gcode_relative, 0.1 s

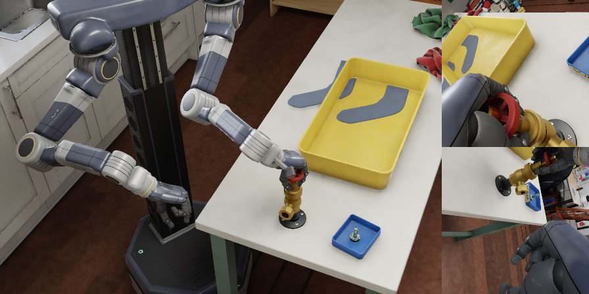R 480 -216 176, 33 -6 -94, 19 98 0, 15, tips 15 26 124, 15 68 126, 7 43 74, -10 40 66, -21 39 60. L 535 129 151, 0 0 -100, 6 -100 0, 20, tips 16 -30 123, 21 -65 124, 4 -65 123, -13 -64 122, -28 -66 110. Base. Camera 1486 -619 1405, -65 36 -67, 54 84 -7

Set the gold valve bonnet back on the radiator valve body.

T1 G91 G1 X0.0 Y0.0 Z0.0 A0.0 B0.0 C0.0 S14.5
T2 G91 G1 X0.2 Y-0.3 Z-0.2 A0.0 B0.0 C0.0 S5.0
